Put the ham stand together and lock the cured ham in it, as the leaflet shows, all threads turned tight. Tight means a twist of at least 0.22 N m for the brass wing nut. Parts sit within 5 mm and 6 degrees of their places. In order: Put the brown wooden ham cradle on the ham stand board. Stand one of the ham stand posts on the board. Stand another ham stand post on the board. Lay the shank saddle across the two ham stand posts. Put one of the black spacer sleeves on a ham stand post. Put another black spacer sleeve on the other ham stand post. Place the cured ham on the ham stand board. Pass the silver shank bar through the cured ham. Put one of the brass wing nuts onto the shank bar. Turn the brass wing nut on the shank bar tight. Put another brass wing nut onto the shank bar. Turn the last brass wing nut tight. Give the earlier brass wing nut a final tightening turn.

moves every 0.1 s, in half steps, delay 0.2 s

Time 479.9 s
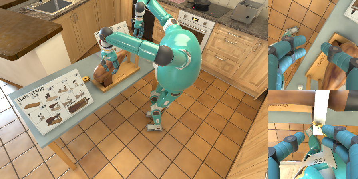C549 R515663536500600500557500582028t500477646i512522647m488522647e531612609 L470654422501600499405501532024t500521646i512480646m488480646e537601389

R499502494500442500500e491508495
R499502494498456500500
R499502496500476500500
hold
hold
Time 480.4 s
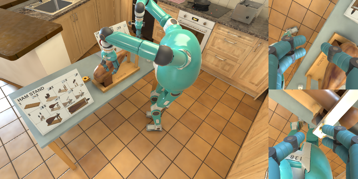C549 R515663534500600500503500600028t500477646i512522647m488522647e528616607 L470654422501600499405501532024t500521646i512480646m488480646e537601389

hold
R506500509
R509502519
R509502521
R509500519
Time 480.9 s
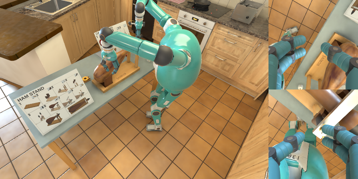C549 R515663534500600500501500600028t500477646i512522647m488522647e528615607 L470654421501600499405501532024t500521646i512480646m488480646e537601389

R506498511
R503500504
hold
hold
R498514500498502500500
R496528501
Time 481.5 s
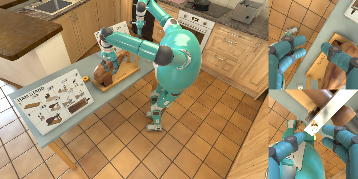C549 R517663538500600500501500600028t500477646i512522647m488522647e531616611 L470654422501600499405501532024t500521646i512480646m488480646e537601389

R498532500
R500524500
R500512498
hold
R500502500
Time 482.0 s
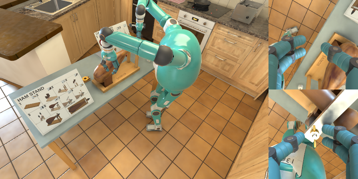C549 R517669538500600499502501600028t500477646i512522647m488522647e531619612 L470654422501600499405501532024t500521646i512480646m488480646e537601389

hold
hold
hold
Rt500506500i500495500m500495500
hold
Ri500495500m500495500
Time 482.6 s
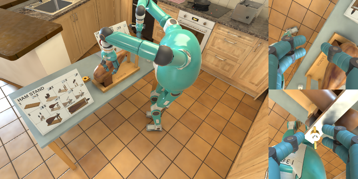C549 R517669538500600499502501600027t500477646i512522647m488522647e531619612 L470654422501600499405501532024t500521646i512480646m488480646e537601389

Rt500506500i500495500m500495500
Rt500506500i500495500m500495500
Rt500506500i500495500m500495500
Rt500506500i500494500m500494500
Rt500500499i500494500m500499500
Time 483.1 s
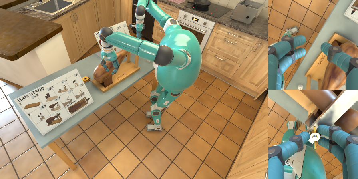C549 R517669538500600499502501600010t500487646i512513647m488515647e531619612 L470654422501600499405501532024t500521646i512480646m488480646e537601389

Ri500497500m500500499
R500500500t500507497i500496498m500494498
Rt500513495i500494496m500491496
Rt500517494i500491496m500488496
Rt500515494i500490496
Ri500490496
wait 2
R498500500
R496500499
R493500497
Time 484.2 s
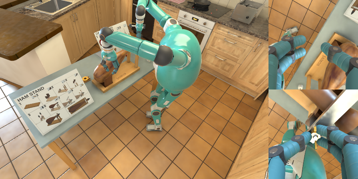C549 R517669538500600499502501600006t500489646i512511647m488513647e531619612 L470654422501600499405501532024t500521646i512480646m488480646e537601389

R491500495500500500500
R491500493
R491500493
R491500495
R493498497
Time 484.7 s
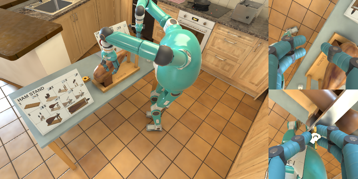C549 R516669537500600500503500600006t500489646i512511647m488514647e529619611 L470654422501600499405501532024t500521646i512480646m488480646e537601389

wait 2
R495500497
R495500495
hold
R495498497
hold
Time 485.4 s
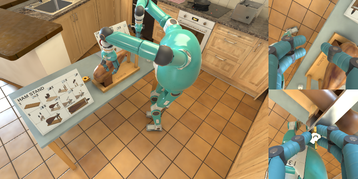C549 R515669536500600500503500600006t500489646i512511647m488514647e529619610 L470654422501600499405501532024t500521646i512480646m488480646e537601389

hold
R500500500500500500500t500513494i500489495m500487495
hold
hold
hold
R500500500500500500500
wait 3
Rt500509497i500492497m500491497
Rt500503499i500498499m500497499
Rt500499500i500501500m500501500
Rt500498500i500502500m500502500
Rt500497500i500503500m500503500
Rt500495500i500504500m500504500
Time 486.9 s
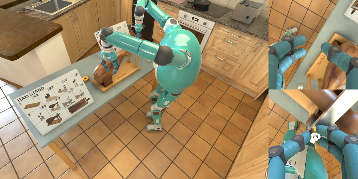C549 R515669536501600500503500600009t500487646i512512647m488515647e528619610 L470654422501600499405501532024t500521646i512480646m488480646e537601389

Rt500491499i500508499m500509499
Rm500506499
Ri500505500m500503500
Rm500499500
hold
hold
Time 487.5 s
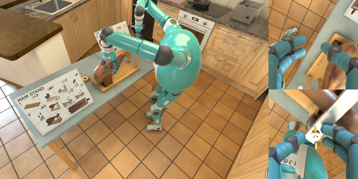C549 R515669536500600500503500600027t500478645i512521647m488521647e528619610 L470654422501600499405501532024t500521646i512480646m488480646e537601389

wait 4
R498470500t500495500i500505500m500505500
R498438502498498500500t500486500i500514500m500514500
R503416518t500484500i500516500m500516500
R510410539
R518424566
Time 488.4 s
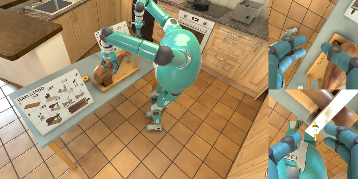C549 R515660537500600499502501600042t500469645i512529647m488529647e529617609 L470654422501600499405501532024t500521646i512480646m488480646e537601389

R524448585
R528474599e587504561
R530494603m500501500
R526500589
R519502568
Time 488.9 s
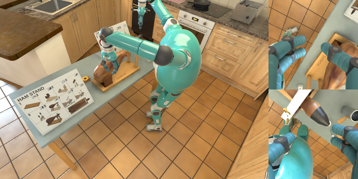C549 R520645558500600499502501600059t500461645i512538647m488537647e546614621 L470654422501600499405501532024t500521646i512480646m488480646e537601389

R510500537
R502500512
hold
L500500500
hold
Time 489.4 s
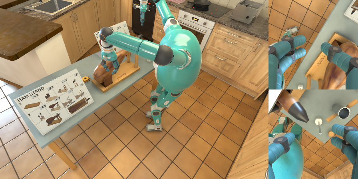C549 R523646571500600499502501600060t500461645i512538647m488538647e561617629 L470654422501600499405501532024t500521646i512480646m488480646e537601389

hold
hold
hold
hold
hold
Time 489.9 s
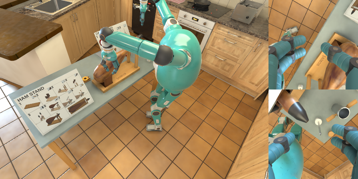C549 R523646571500600499502501600060t500461645i512538647m488538647e560616629 L470654422501600499405501532024t500521646i512480646m488480646e537601389

hold
hold
hold
hold
hold
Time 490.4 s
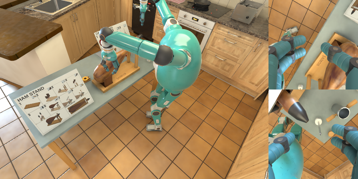C549 R523646571500600499502501600060t500461645i512538647m488538647e560616629 L470654422501600499405501532024t500521646i512480646m488480646e537601389

done
